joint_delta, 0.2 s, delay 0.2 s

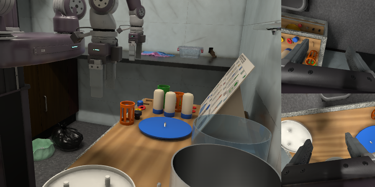R joints -14 19 25 118 0 18 10, 355 -116 206, 0 0 -100, -7 100 0, 84. L joints 60 23 25 105 0 28 -60, 238 500 215, 0 0 -100, 0 100 0, 94. Torso joints 803. Base. Camera 636 -704 375, -28 92 -27, 95 30 4

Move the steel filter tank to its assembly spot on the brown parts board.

R593594452359496587274480 B500500500
